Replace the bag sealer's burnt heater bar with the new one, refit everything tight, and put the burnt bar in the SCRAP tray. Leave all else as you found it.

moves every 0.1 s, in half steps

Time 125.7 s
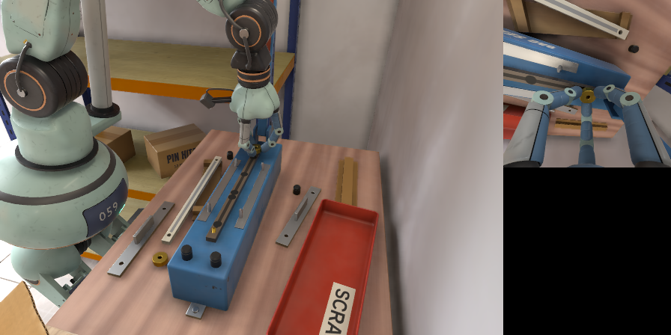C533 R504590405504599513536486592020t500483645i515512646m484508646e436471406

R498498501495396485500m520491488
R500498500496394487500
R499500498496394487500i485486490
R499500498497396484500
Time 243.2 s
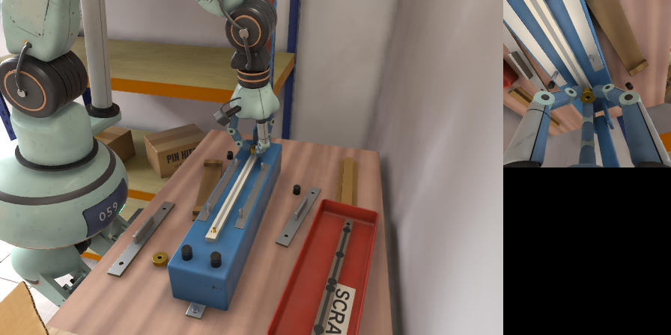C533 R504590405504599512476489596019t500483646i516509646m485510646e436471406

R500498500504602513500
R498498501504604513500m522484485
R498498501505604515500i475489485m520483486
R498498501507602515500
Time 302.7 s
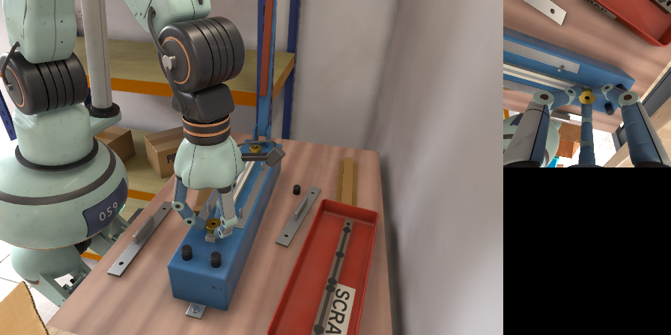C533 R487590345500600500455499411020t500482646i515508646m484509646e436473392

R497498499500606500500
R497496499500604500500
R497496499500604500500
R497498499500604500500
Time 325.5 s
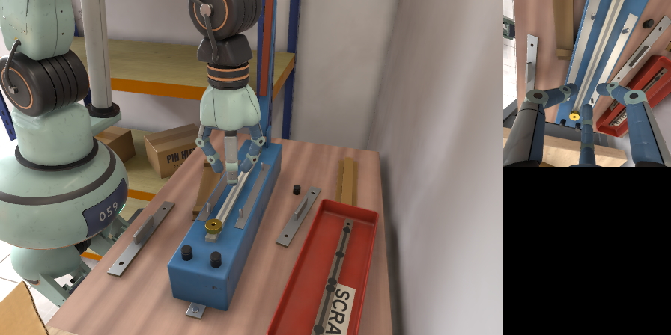C533 R493580368500600499591500458034t500475647i522512647m479513646e429468403

R506500523500464500500
R507500521500464500500
R507500521500464500500
R505500522500464500500
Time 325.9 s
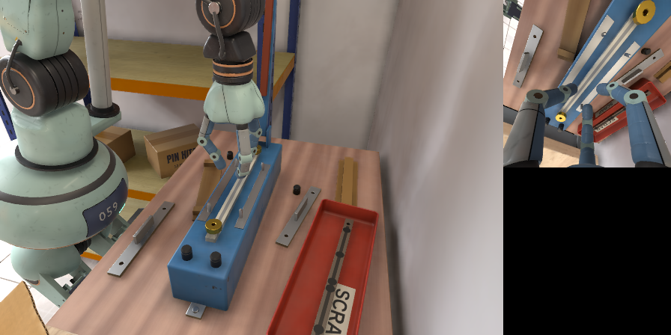C533 R495580373500600499599500485034t500475647i522512647m479513646e429468404

R506500523500464500500
R507500523500464500500
R507500521500464500500
R507500521502464499500
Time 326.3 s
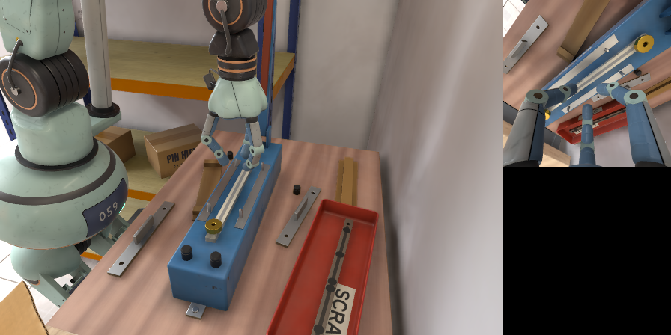C533 R496580378500600499599500512034t500475647i522512647m479513646e429468405

R505500522502464499500
R506500523500464500500
R507500523500464500500
R507500523501464502500
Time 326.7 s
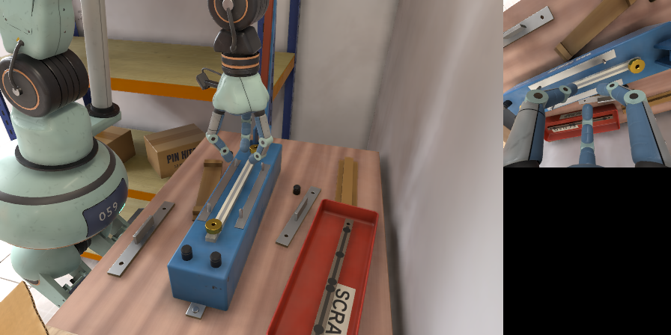C533 R498580383500600499592500539034t500475647i522512647m479513646e429468405

R505500522500464500500
R505500522500464500500
R505500522500464500500
R507500521500464500500
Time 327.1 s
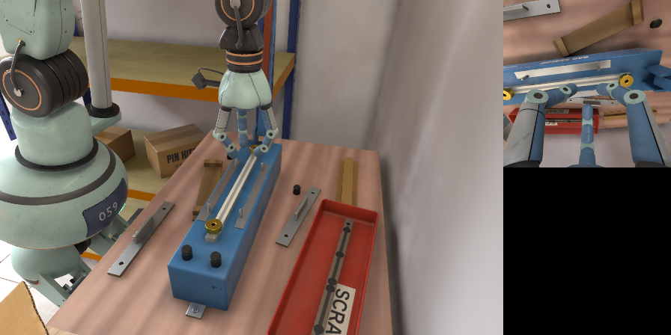C533 R499580388500600499578500562034t500475647i522512647m479513646e429468406

R507500521500464500500
R505500522500464500500
R506500523500464500500
R507500523500464500500
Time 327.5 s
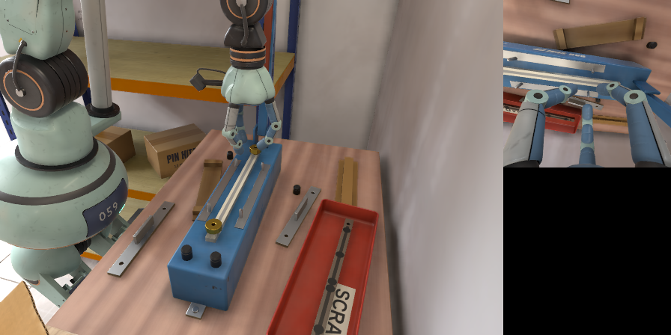C533 R500580393500600499558501581034t500475647i522512647m479513646e429468407

R507500521500464500500
R505502522500464500500
R505502522500464500500
R506502523500462500500
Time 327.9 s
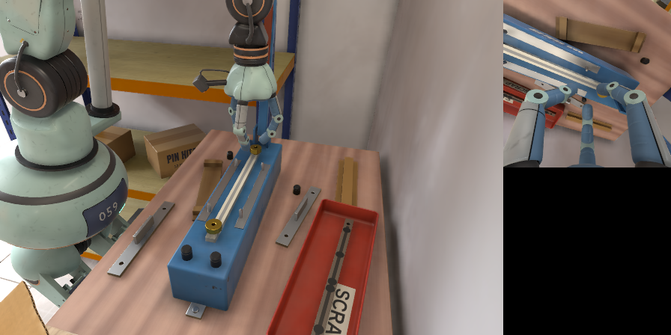C533 R502580397500600499533501594034t500475647i522512647m479513646e430468407

R507502523502464499500
R507502521502464499500
R507504521500464500500
R505508522500464500500
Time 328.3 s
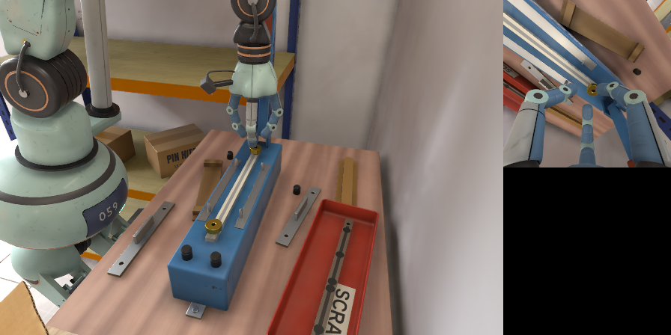C533 R503581402500600500510500600034t500475647i522512647m479513646e431469408

R504512520500464500500
R504512513500466500500
R502508508500480500500
hold
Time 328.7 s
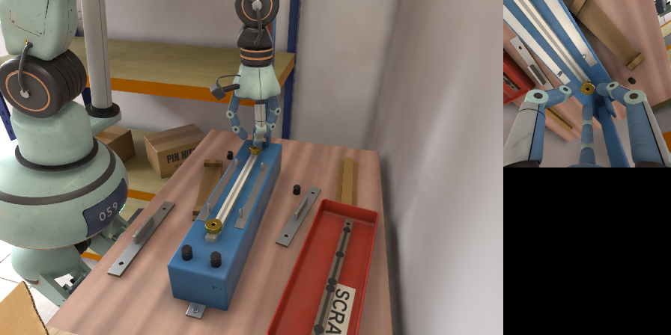C533 R504583405500600499484501599034t500475647i522512647m479513646e433469409

R498500501500498500500
hold
hold
R502516499
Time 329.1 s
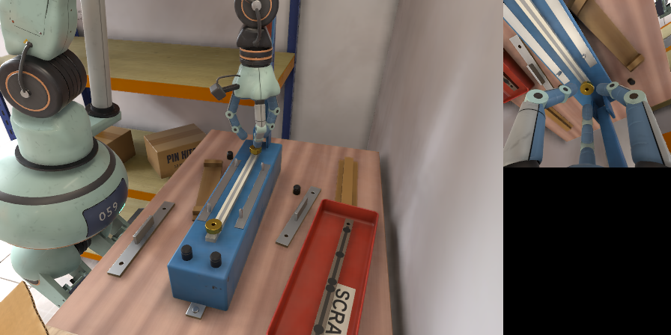C533 R504583405500600499483501598034t500475647i522512647m479513646e433469409

R504532499
R502532499
R500522500500502500500
R500512500
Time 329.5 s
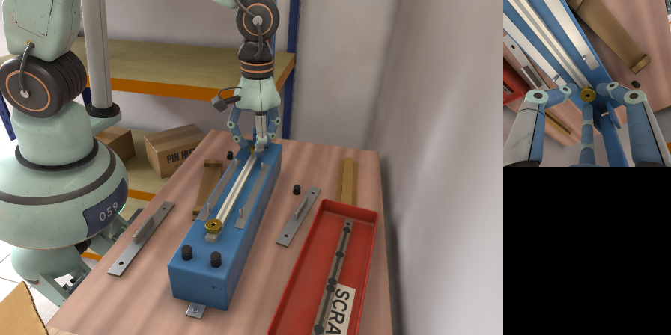C533 R504589405500600499483501599034t500475647i522512647m479513646e437471408

hold
hold
hold
Rt500505500i496498500m503497500
R498500501
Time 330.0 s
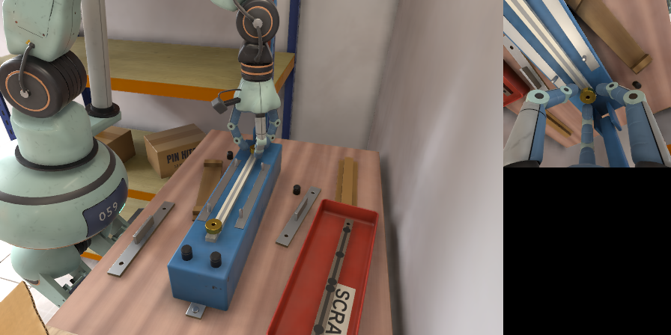C533 R504590405500600499484501599030t500477647i520512647m480512646e437471408

Rt500505500i496498500m504498500
Rt500505500i496497500m504498500
Rt500505500i496497500m504498500
Rt500501500i498499500m499500500
Rt500507497i491495496m509495496
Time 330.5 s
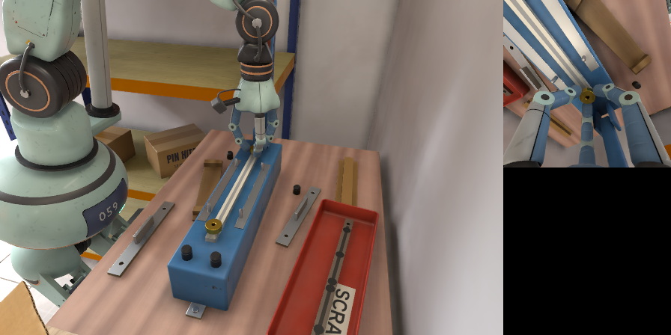C533 R504590405500600499484501599021t500483647i516509647m483510646e437471408

R500500500t500514493i483491490m517490490
Rm517490490
Rm516491491
Rt500512494
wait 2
R501498502500514500500
R501498502500530500500
